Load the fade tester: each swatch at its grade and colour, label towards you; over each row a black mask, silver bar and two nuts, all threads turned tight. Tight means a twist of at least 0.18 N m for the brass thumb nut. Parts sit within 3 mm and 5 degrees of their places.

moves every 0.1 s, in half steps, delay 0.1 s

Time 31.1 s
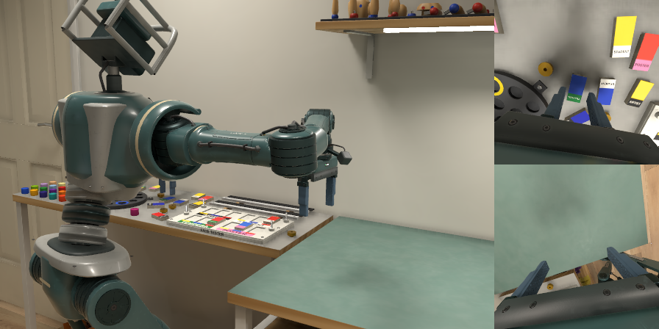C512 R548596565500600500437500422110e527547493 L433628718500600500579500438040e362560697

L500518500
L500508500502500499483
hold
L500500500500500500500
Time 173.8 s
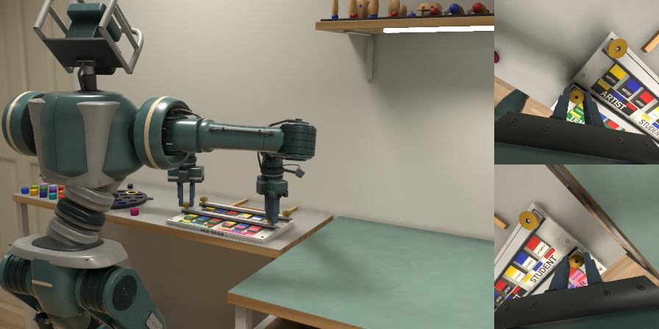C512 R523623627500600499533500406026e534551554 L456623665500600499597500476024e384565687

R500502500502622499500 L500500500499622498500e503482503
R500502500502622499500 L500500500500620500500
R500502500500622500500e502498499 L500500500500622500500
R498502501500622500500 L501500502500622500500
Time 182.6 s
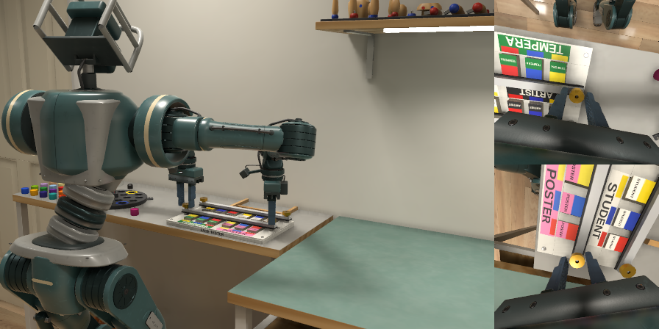C512 R523623626499600500494500600033e534551554 L456623664500600499413501549033e384557688

R500498500500378500500e501496502 L500500500500380500500e501504502
R500498500500378500500 L500500500500380500500
R499498503500378500500 L500500500500378500500
R499502498498378501500 L500500500500378500500
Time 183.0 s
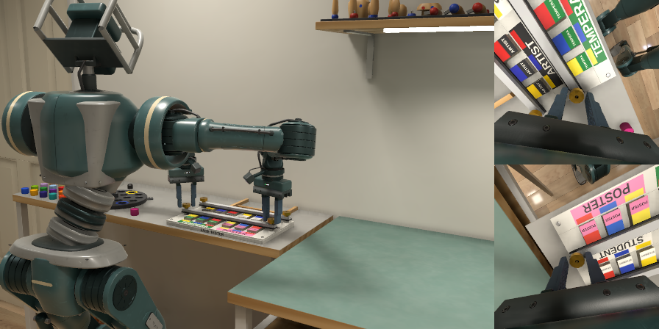C512 R523623627500600500419500558033e534551554 L456623665501600500407500464033e384558688

R500500500500380500500 L500500500500378500500e502502499
R500500500500380500500 L499502498498378501500
R500500500500380500500 L500500500500380500500
R500500500500378500500 L498500501500378500500
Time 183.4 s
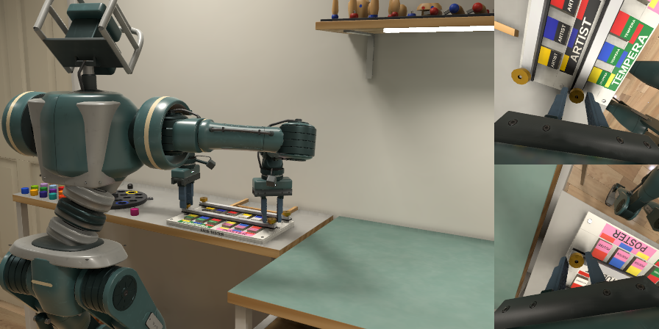C512 R523623626500600500404500473033e534551554 L456623664501600499470499404033e384559688

R500500500500378500500 L500500500500378500500
R500500500498378501500 L500500500500380500500e497508499
R500500500498378501500 L500500500500378500500
R500500500501378502500 L500500500500378500500
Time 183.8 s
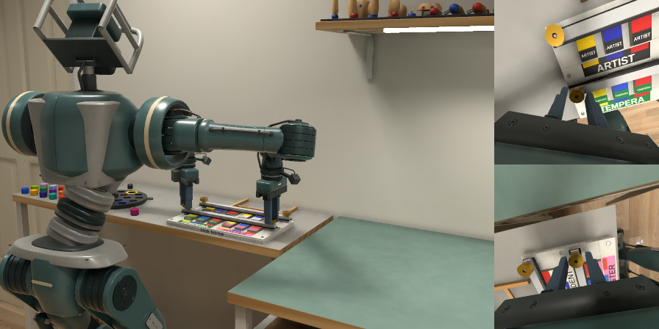C512 R523623626500600500461500408033e534551554 L456623665500600499556499417033e384562688

R500500500501378502500 L500502500500378500500e497512499
R500500500500378500500 L500502500500380500500
R500500500500380500500 L500500500500380500500
R500500500500380500500 L500500500500380500500e499512498
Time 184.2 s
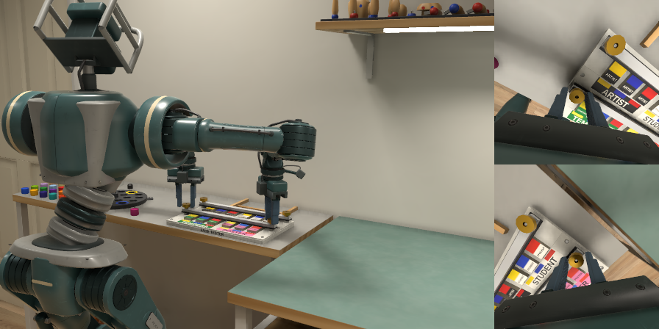C512 R523623626499600500548500412033e534551554 L456623665501600499600499492033e383565687

R500500500500390500467e501494504 L498500501500390500467e500506500
R500500500500444500500 L500500500500442500500
R501498502500508500500 L499500498500508500500
R501498502499566498500 L499500498500568500500
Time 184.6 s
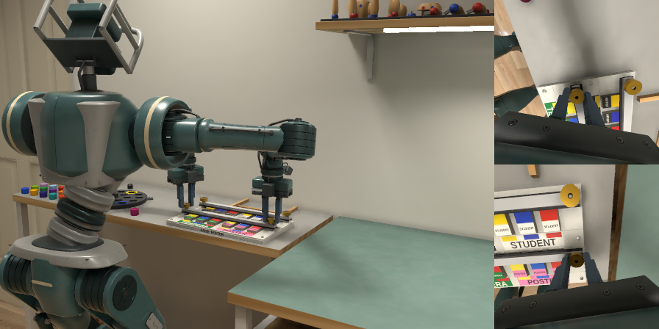C512 R523623626499600500593501463026e534550554 L456623665501600499581500558025e383566687

R500498500499604498500 L499500498500604500500
R500500500500618500500 L499500498500620500500
R500500500500620500500 L499500498500622500500e503480503
R500500500500620500500 L499500498500622500500
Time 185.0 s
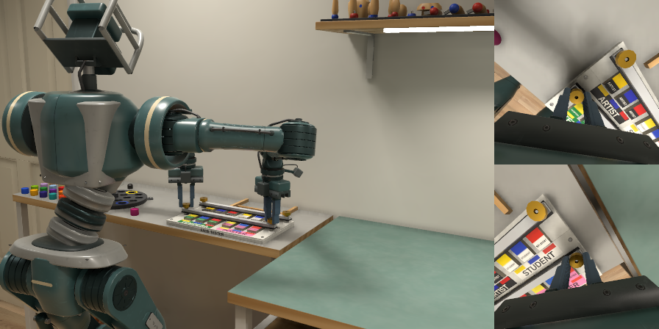C512 R523623627500600500552500415024e534551554 L456623665501600500600499497024e383565687

R500500500500622500500 L499500498500622500500
R500500500500622500500 L499500498500622500500
R500500500499622498500 L499500498500622500500
R500500500499622498500 L497500499500624500500e499486503
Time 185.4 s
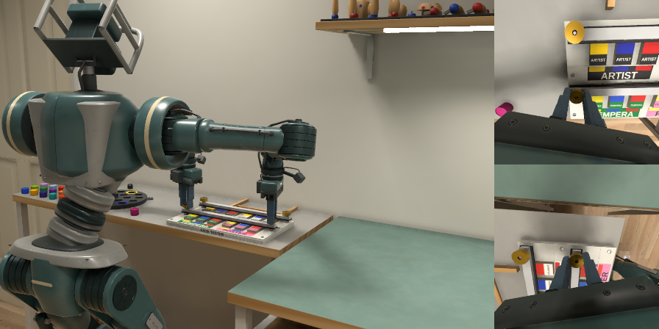C512 R523623627499600500467499406024e534551554 L456623665501600500561499421024e384562688

R500500500501620497500 L497500499500622500500
R500500500502622499500 L497500499500622500500
R500500500500622500500 L497500499500622500500e503488501
R500500500500622500500e502496499 L498500501500622500500
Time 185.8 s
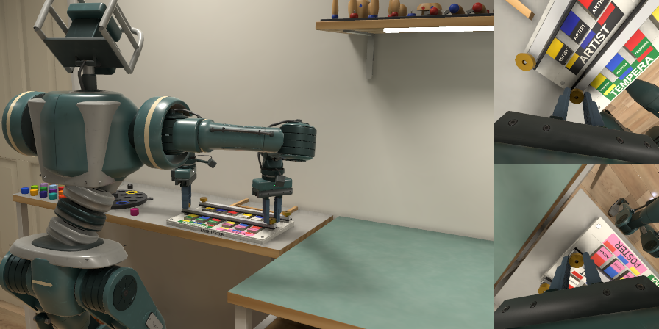C512 R523623627499600500405499467024e534551554 L456623665501600499476500403024e384560688

R500500500499622498500 L498500501500624500500
R500500500499622498500 L498500501500624500500
R500500500499622498500 L498500501500622500500
R500500500499620498500 L500500500500620500500
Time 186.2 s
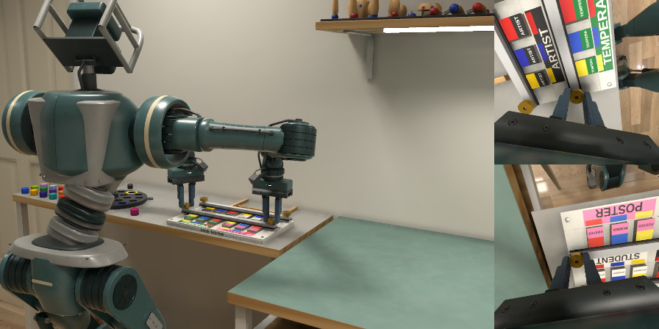C512 R523623627499600500416499554024e534551554 L456623664501600499409500459024e384558688

R500500500499620498500 L500498500500620500500e504486500
R500500500499622498500e500496500 L501498502500622500500e503486503
R500500500500622500500 L501498502500622500500
R500500500500622500500 L501498502500622500500
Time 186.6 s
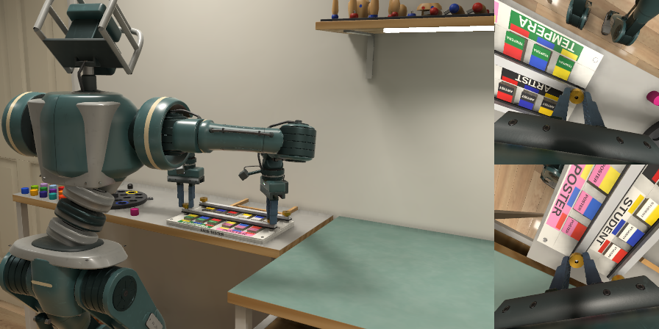C512 R523623627499600500488500599024e534551554 L456623664500600499410501544024e384556688

R500500500500620500500 L501498502499620498500
R500500500500622500500 L503498501499622498500e498492501
R500500500499614498500 L502498499499614498500
R500500500499572498500 L502498499499572498500
